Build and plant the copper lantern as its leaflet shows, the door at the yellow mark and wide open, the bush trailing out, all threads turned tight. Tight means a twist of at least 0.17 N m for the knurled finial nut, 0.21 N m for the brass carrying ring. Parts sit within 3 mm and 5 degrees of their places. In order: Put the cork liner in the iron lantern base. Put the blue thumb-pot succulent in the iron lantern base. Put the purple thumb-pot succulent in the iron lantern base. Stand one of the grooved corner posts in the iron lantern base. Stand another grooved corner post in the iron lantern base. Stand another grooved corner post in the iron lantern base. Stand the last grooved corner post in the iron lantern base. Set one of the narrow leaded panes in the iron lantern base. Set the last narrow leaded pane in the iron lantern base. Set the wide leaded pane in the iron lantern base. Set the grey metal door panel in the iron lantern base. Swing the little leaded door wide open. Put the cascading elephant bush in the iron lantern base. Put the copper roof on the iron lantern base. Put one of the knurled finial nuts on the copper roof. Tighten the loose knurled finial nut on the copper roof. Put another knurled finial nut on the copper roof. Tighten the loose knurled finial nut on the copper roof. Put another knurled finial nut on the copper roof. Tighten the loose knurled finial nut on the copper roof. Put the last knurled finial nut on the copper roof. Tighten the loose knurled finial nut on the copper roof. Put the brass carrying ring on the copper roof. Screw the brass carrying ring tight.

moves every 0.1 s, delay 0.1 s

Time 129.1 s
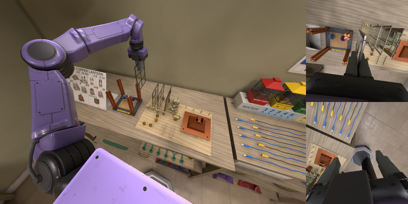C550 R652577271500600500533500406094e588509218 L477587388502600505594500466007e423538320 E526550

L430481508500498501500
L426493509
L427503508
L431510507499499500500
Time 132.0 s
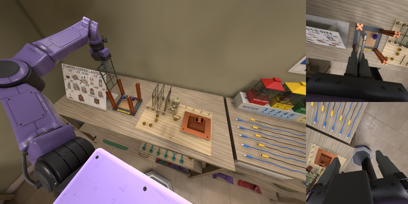C550 R652577271500600500533500406094e588509218 L427593392501600505595500468007e399547310 E526550

L500553500
L500565500
L500567500
L500563500
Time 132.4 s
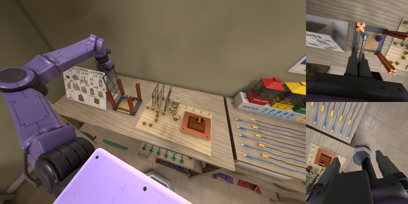C550 R652576271500600500533500406094e588509218 L427612392501600505595500469007e397554311 E526550

L500556499
L500545499
L500536499
L500525500
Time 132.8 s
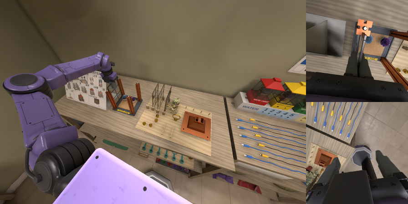C550 R652576271500600500533500406094e588509217 L427631392502600505595500468007e396560312 E526550

L500516500500499500500
L500507500
hold
hold
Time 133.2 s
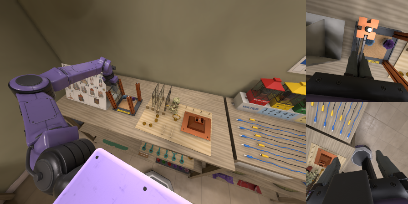C550 R652576271500600500533500406094e588509218 L427637392502600505595500469007e397562313 E526550

hold
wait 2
L500500500500500500527
hold
hold
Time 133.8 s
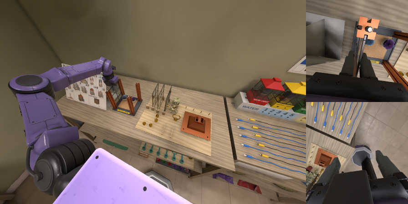C550 R652577271500600500533500406094e588509218 L427637392502600505595500469033e397562314 E526550

hold
L500499500
L500493500
L500484500
L500471500
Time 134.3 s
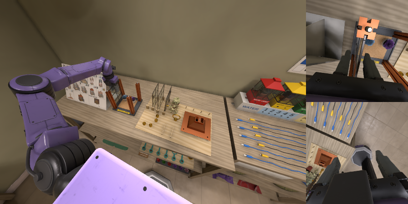C550 R652577271500600500533500406094e588509218 L427637392501600505595500469034e397562313 E526550

L500462499
L502462499
L506467499
L520472499
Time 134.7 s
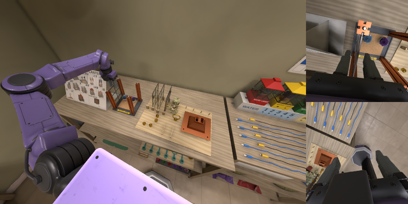C550 R652577271500600500533500406094e588509218 L427625392502600505595500469034e396559312 E526550

L536474499
L554476499502501500500
L565479498503501499500
L572483497504502498500
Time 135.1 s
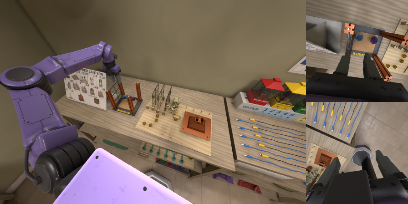C550 R652576271501600500533500406094e588509218 L438615392502600506595500469034e400554314 E526550

L574488496505502498500
L574496495505502497500
L574503494506502497500
L573511494506502497500
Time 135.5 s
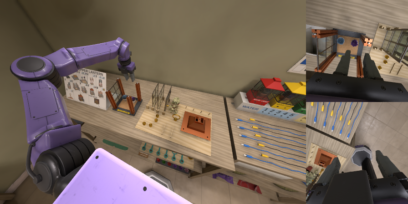C550 R652577271501600500533500406094e588509218 L463611391503599511594501467034e410548319 E526550

L572517493505502497500
L567518495504502498500
L561516496504502498500
L549512498
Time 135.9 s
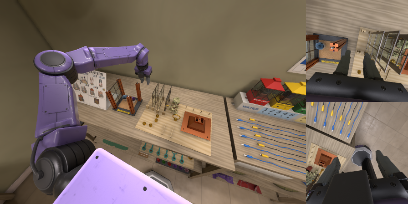C550 R652577271501600500533500406094e588509218 L489615389506598517594500465034e423548325 E526550

L537509499
L522507500
L511506500
L503504500
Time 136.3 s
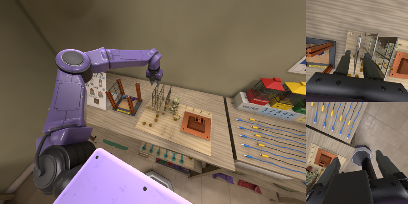C550 R652577271500600500533500406094e588509218 L504619388507598519593500464034e434549329 E526550

hold
hold
hold
L500507500
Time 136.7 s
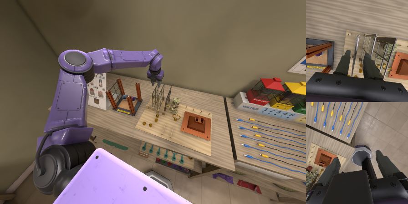C550 R652576271500600500533500406094e588509218 L505620388507598519593500464034e434549329 E526550

L500515500
L499527500
L499535500
L499537500
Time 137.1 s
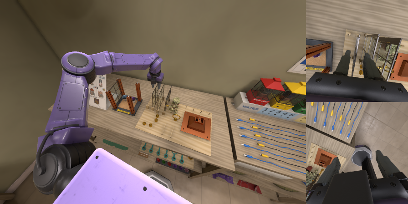C550 R652577271500600500533500406094e588509218 L505626388507598519593500464034e435551330 E526550

L500532500
L500522500
L500514500
hold
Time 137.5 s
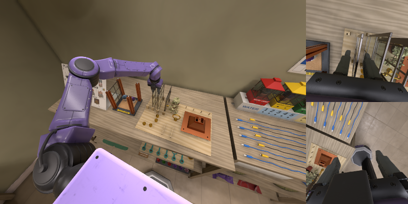C550 R652577271500600500533500406094e588509217 L504637388507598519593500464034e436556331 E526550

L500502500
hold
hold
L500500500500500500466
hold
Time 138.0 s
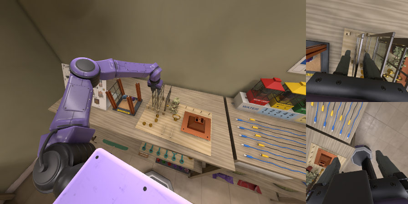C550 R652577271500600500533500406094e588509218 L504638388507598519593500464032e436557332 E526550

hold
hold
L499496500
L499490500
L500479500
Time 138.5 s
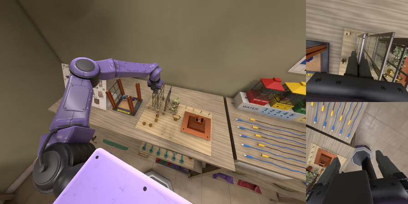C550 R652577271500600500533500406094e588509218 L504638388508598519593500464007e436557331 E526550

L500469499
L500465499
L499470499
L497474498
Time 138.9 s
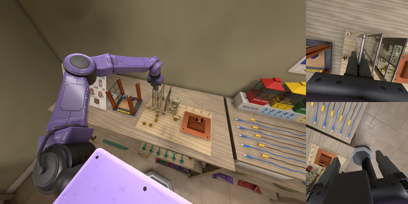C550 R652577271500600500533500406094e588509218 L504627388508598520593500464007e435553330 E526550

L493475497
L487466494500499500500
L480455489
L474445485500498500500
